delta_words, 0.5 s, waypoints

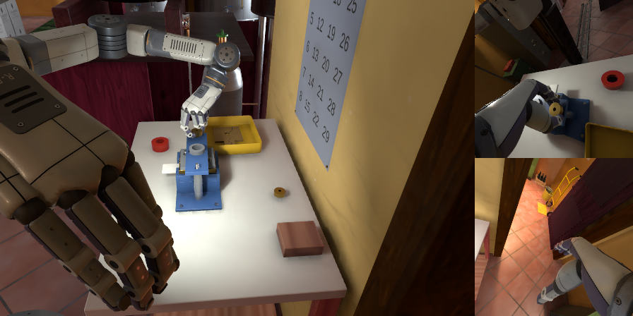R -102 199 178, 0 100 0, 92 0 -38, 96, tips 15 -12 123, 21 106 124, 4 106 125, -13 107 122, -28 104 102. L -104 475 841, 1 100 0, 73 0 68, 22, tips 16 -28 124, 24 -64 125, 7 -66 125, -10 -43 56, -22 -41 51. Base. Camera 598, 2 56 83, 100 -3 0

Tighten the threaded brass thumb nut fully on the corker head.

R right 0 tipaway 0 L right 1 up 1 near 1 tipaway 1 cw 12 open 6t500504500i499495500m500496500r500500500l501501501 B500500500
